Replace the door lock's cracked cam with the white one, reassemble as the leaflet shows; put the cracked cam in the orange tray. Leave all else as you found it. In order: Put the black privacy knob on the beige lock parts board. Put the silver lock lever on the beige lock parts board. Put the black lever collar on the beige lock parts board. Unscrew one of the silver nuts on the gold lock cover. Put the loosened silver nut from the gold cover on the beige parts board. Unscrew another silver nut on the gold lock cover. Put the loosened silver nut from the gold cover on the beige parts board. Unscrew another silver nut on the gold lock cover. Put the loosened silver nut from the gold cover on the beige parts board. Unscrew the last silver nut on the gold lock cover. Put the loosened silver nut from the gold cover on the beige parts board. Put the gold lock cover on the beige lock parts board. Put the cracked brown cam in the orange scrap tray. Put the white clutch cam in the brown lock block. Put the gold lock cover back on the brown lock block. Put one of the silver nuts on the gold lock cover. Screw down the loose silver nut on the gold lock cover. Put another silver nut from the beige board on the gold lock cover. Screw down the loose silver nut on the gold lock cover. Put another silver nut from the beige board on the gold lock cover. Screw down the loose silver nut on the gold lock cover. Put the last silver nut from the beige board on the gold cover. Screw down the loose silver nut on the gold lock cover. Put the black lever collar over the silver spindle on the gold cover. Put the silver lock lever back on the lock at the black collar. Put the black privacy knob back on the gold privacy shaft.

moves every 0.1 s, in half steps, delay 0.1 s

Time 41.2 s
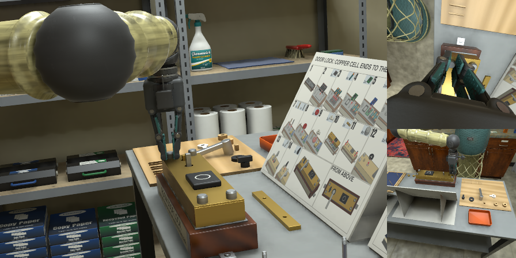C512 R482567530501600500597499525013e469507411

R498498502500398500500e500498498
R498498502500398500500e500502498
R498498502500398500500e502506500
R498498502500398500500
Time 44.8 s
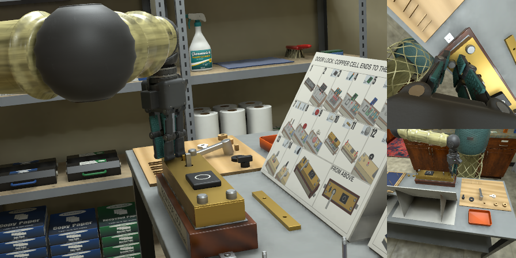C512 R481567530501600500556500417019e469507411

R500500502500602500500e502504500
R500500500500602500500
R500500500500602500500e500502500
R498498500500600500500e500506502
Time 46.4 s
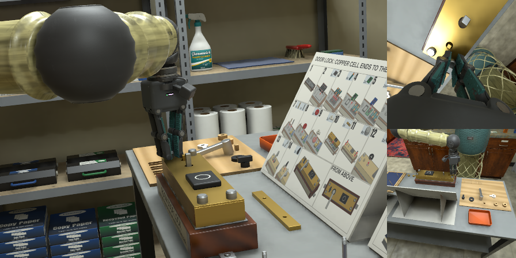C512 R481567530501600500420501440014e469508411

R500500500500400500500e500502502
R500500500500400500500
R500500502500398500500e502502502
R500500502500398500500
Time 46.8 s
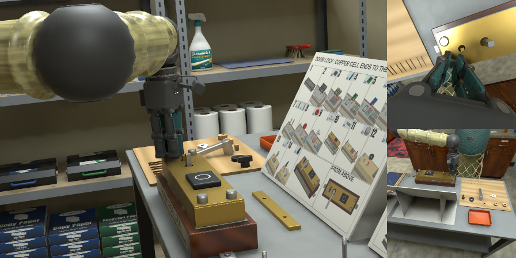C512 R481567530501600500493500400014e468508411

R500500502500398500500e502502502
R500500502500398500500
R500500502500398500500e502504500
R500500502500398498500
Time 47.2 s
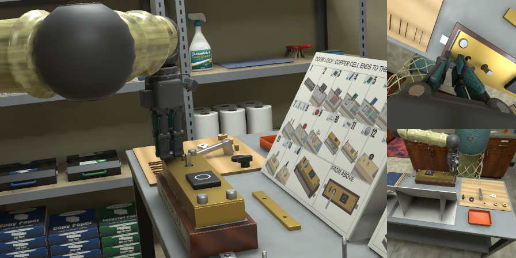C512 R481567530500600500564500423014e469507411

R500500502500398498500e502502500
R500500502500398500500
R500500502500398500500e502504500
R498500502500398500500
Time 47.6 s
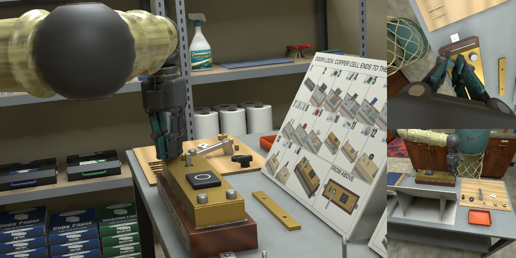C512 R481567530500600500599499489014e469507411

R498500502502398500500e500504500
R498500502502398500500
R498500502502398500500e500504500
R498500502500398500500
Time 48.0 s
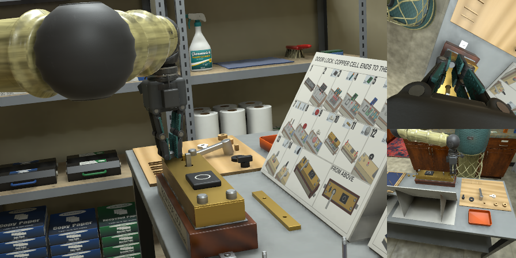C512 R482567530501600500585500553014e469507411

R498500502500398500500e502504500
R498500502502398500500
R498500502502398500500e500504498
R498500502500398500500e500506500
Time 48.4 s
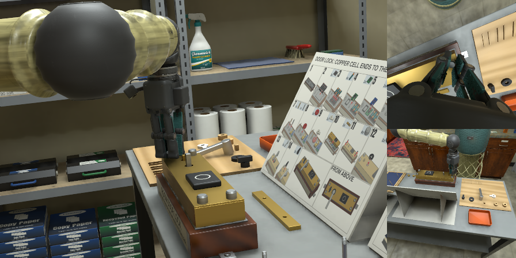C512 R482567530501600500525500597014e469507411

R498500502500396500500
R498500502500398500500e499500496
R498500502500398500500
R498500502500398500500e499502496
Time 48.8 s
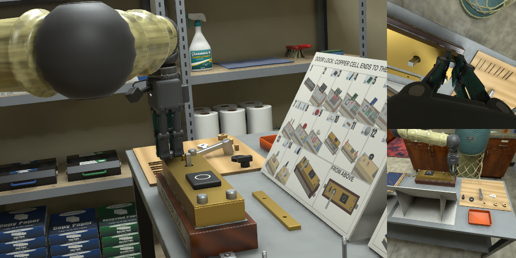C512 R482567530501600500450501587014e469506411

R498500502500402500500e499504496
R498500500500432500500
R498500500500472502500
hold
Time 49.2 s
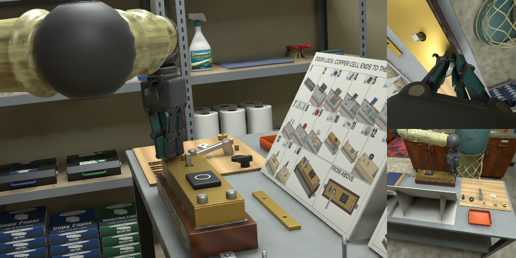C512 R482567530501600500415501553014e469507411

hold
R498500502500502500515
R498500502500512500505
R498500502500546500500e502508500
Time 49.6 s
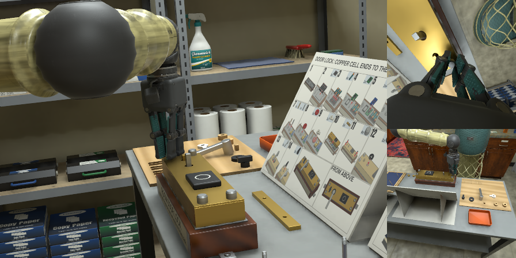C512 R481567531501600500417501555022e469506411

R500500500500582502500
R500500500500598502500e500504500
R500500500500602500500
R500500500500602500500e500502500
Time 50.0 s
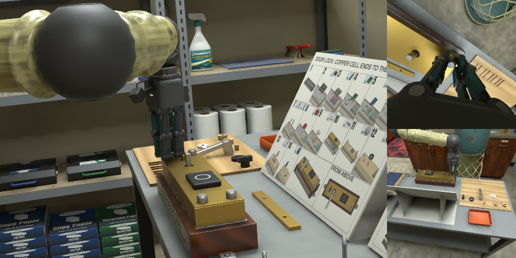C512 R481567530501600500479500598019e469507411

R500498502500602500500
R498500502500602500500e500500498
R500500500500600500500e500506500
R500500500500600500500
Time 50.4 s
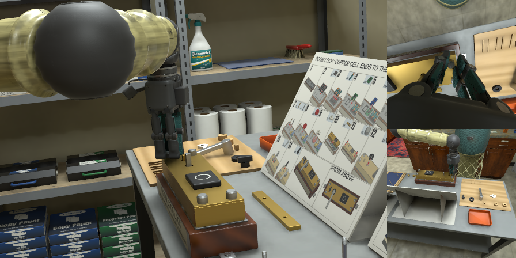C512 R481567531501600500544500590019e469508411

R500498500500602500500e501500504
R498502500498602500500
R500500500500602500500e501504504
R500498502500602500500
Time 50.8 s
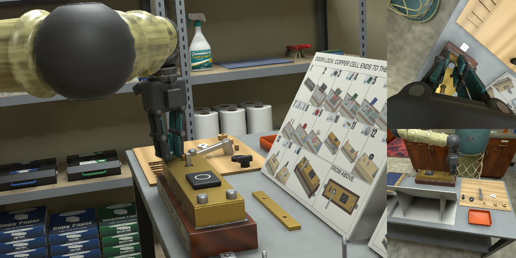C512 R482567530501600500594499535019e469507411

R498500500500602500500e500502500
R500498502500602500500e500502498
R500500500500602500500e500506502
R500498500500602500500
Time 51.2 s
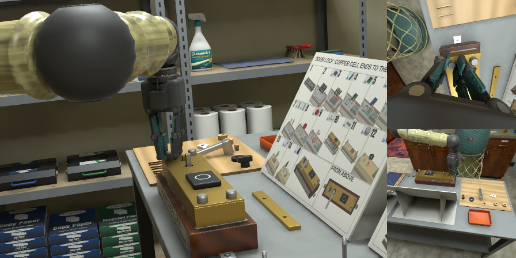C512 R482567530501600500587499452019e469508411

R498500500500600500500e500500500
R498500502500600500500e502506500
R500500502500602500500
R500500500500602500500e500498500
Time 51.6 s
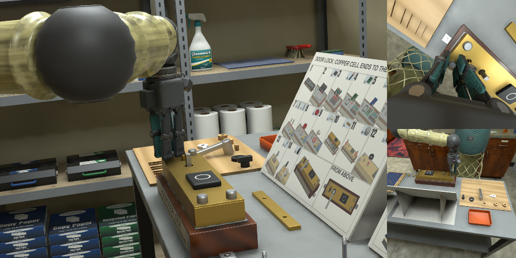C512 R481567531501600500539500408019e469507411

R498500500500602500500e500506500
R500498500500600500500
R500498500500600500500e500502498
R498500502500602500500
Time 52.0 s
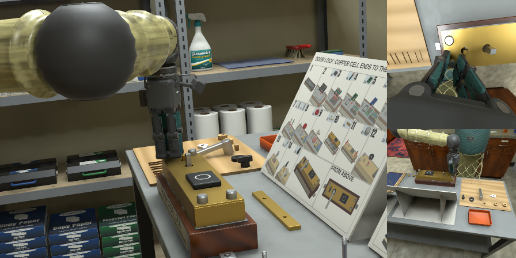C512 R481567530501600500465500406019e469507411

R500500502500602500500e502504500
R500498500500602500500
R500500500500582500500e500504498
R500500500500542500500
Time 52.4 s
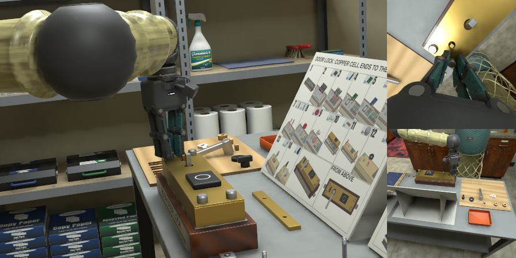C512 R481567531501600500412501452019e469508411

R500500500500512500481
hold
hold
hold
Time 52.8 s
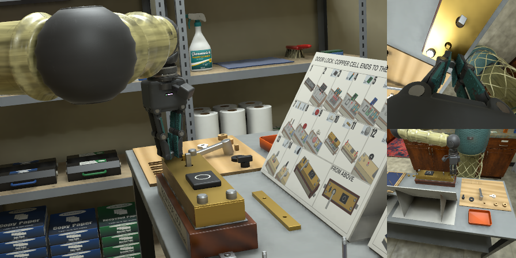C512 R481567530501600500410501457014e469508411

R500500502500480500500
R500500502500440500500e499496496
R500500502500410500500e500500498
R500500502500400500500e500502498
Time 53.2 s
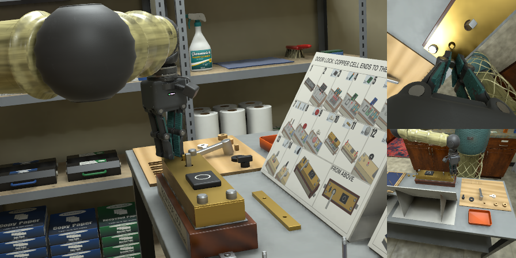C512 R481567530501600500440500420014e469508411

R500500502500398500500e500498498
R500500502500396500500e500498498
R500500502500396500500e500502498
R500500502500398500500
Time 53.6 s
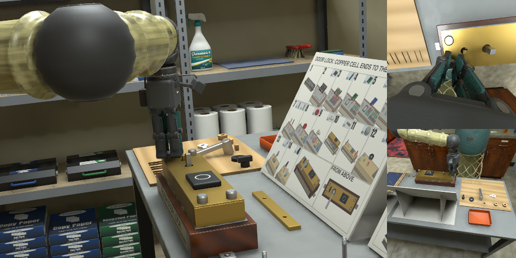C512 R481567530501600500512500401014e469507411

R500500502500398500500e500498498
R500500502500398500500e500502498
R500500502500398500500e500502498
R500500502500398500500e502504500
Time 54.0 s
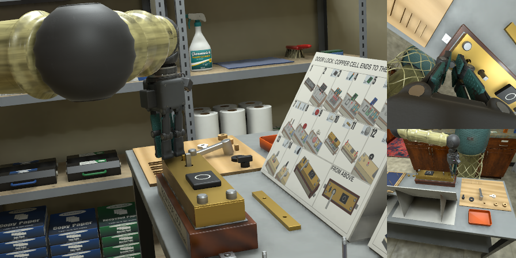C512 R481567530501600500578499437014e469507411

R500500502500398500500
R498500502500398500500e500496498
R498500502500398500500e500502498
R498500502500398500500e502508500
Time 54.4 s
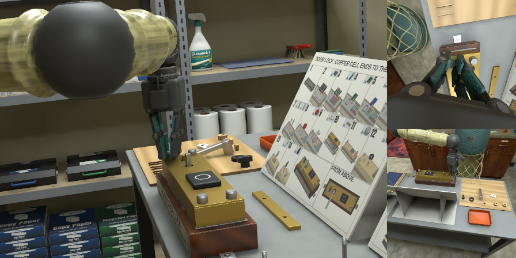C512 R482567530501600500600499499013e469507411

R498500502500398500500
R498500502500398500500e500498498
R498500502500398500500e500504500
R498500502500398500500e500502498
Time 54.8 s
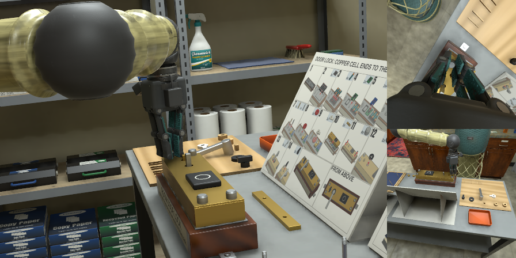C512 R482567530501600500566499575013e469507411

R498500502500398500500e502502500
R498500502500398500500
R498500502500398500500e500500500
R498500502500398500500
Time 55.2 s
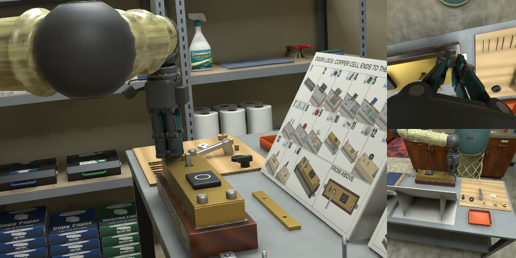C512 R482567530501600500496500600013e469507411

R498500502500398500500e500504498
R498500502500398500500
R498500502500398500500e500504498
R498500502500400500500
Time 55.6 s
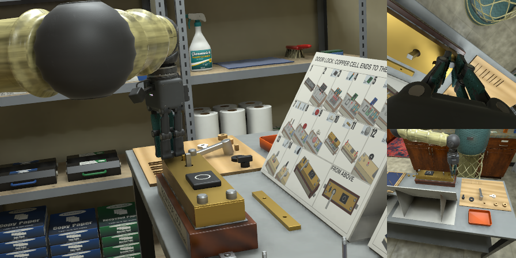C512 R482567530501600500428501570013e469507411

R498500502500432500500e500502498
R498500502500472500500
hold
hold
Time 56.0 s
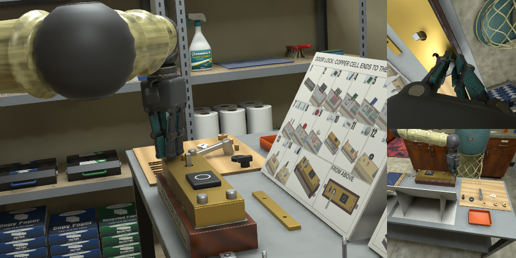C512 R482567530501600500415501552013e469507411

R498500502500504500514
R498500502500512500506
R498500502500546500500e502506500
R500500500500582500500
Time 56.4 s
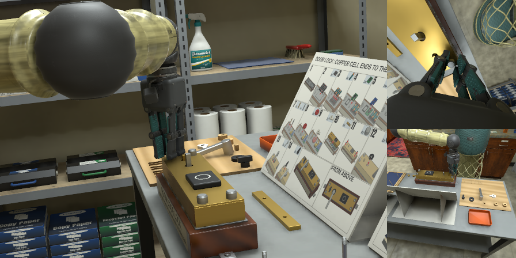C512 R481567531501600500424501565020e469507411

R500500500500600500500e500502498
R500502500500602500500
R500500500500602500500e500500500
R500496500500600500500e500504500
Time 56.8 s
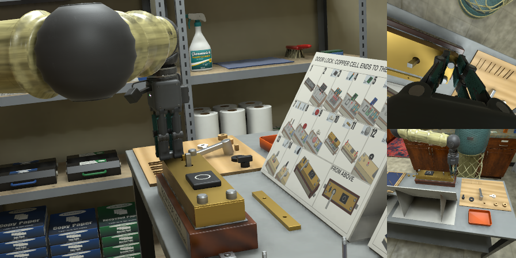C512 R482567530501600500488500599020e469507411

R498500500500602500500
R500500502500602500500e502500500
R500500502500600500500
R500500500500602500500e500504502
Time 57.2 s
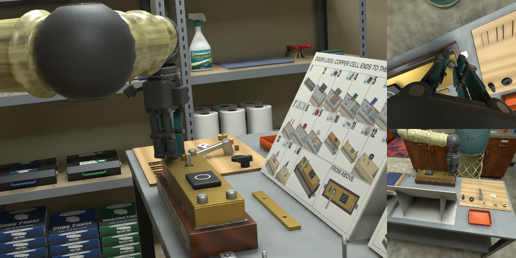C512 R481567531501600500560500580020e469507411

R498500500500602500500
R498500500500602500500e500502500
R500498502500600500500e500500498
R500500502500602500500e502504500
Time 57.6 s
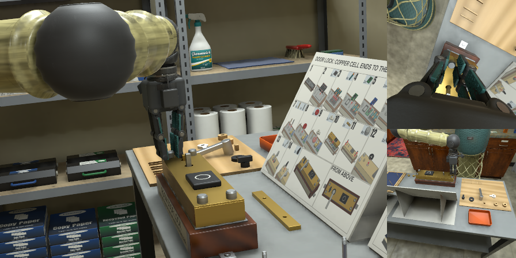C512 R481567531501600500599499516020e469507411

R500498500500602500500
R500500500500602500500e500500502
R498502500500602500500
R500500500500600500500e500504502
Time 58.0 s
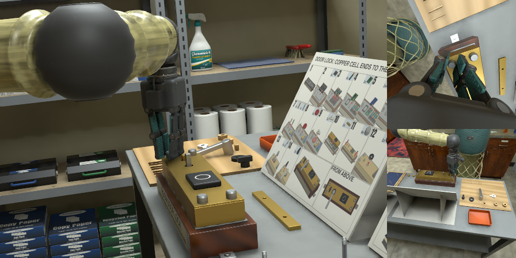C512 R481567530501600500577499436020e469507411

R500498500500602500500
R498500502500602500500e502504500
R500498502500600500500
R500500500500602500500e500504502
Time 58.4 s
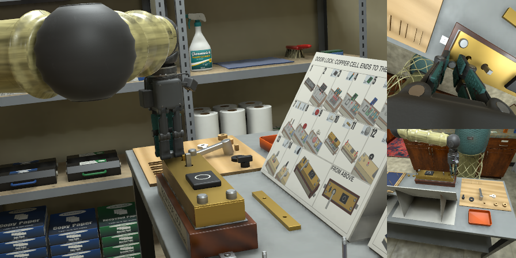C512 R481567531501600500521500402020e469507411

R500500500500602500500
R498500500500602500500e499504496
R500498502500600500500
R500500502500600500500e502504500
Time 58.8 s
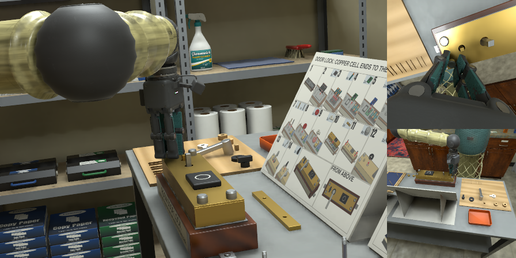C512 R481567531501600500440500420020e469507411

R500498500500602500500
R498500500500584500500e500502500
R500500500500542500500
R500500500500510500481
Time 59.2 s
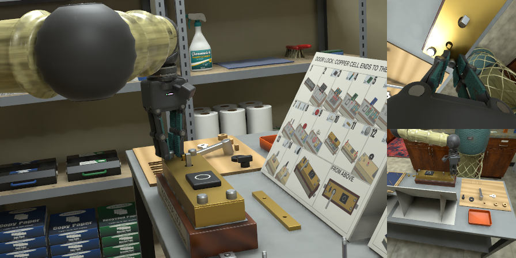C512 R482567530501600500410501457020e469508411

hold
R498500500500500500500
hold
R498500502500480500500
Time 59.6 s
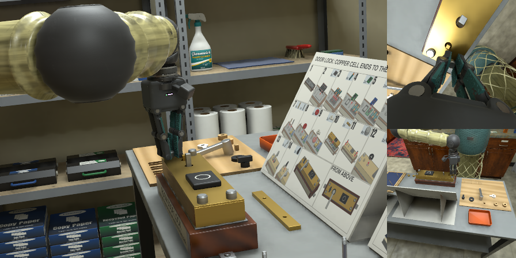C512 R481567530501600500410501457013e469508411

R498500502500440500500e502504500
R498500502500410500500
R498500502500398500500e500500498
R498500502500398500500e500504498
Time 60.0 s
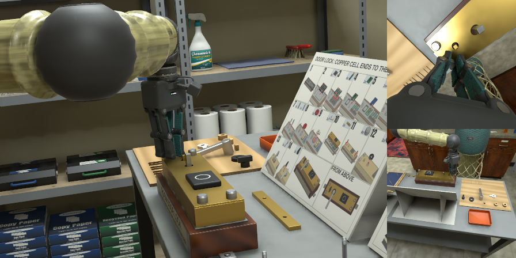C512 R481567530501600500448500415013e469507411

R498500502500398500500
R498500502500398500500e500498498
R498500502500398500500e500508498
R498500502500398500500
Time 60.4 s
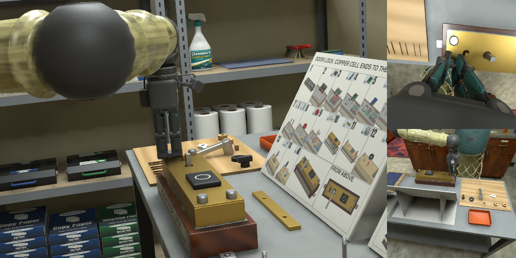C512 R481567530501600500522500402013e469508411

R498500502500398500500e500496498
R498500502500398500500e500504498
R498500502500398500500e500504500
R498500502500398500500e502502502
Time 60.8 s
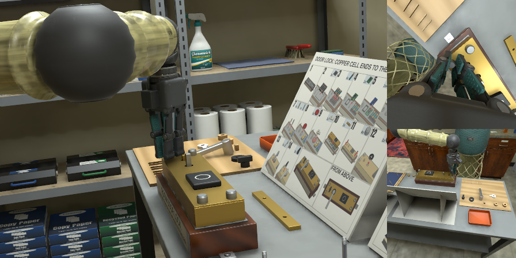C512 R481567530501600500583499445013e469507411

R498500502500398500500
R498500502500398500500e500500498
R498500502500398500500e500502498
R498500502500398500500e502506500
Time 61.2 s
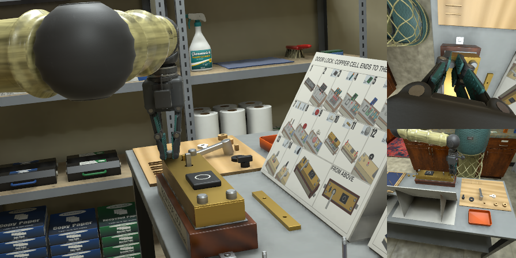C512 R482567530501600500596499527013e469507411

R498500502500398500500
R498500502500398500500e500498498
R498500502500398500500e500502498
R498500502500398500500e502506500
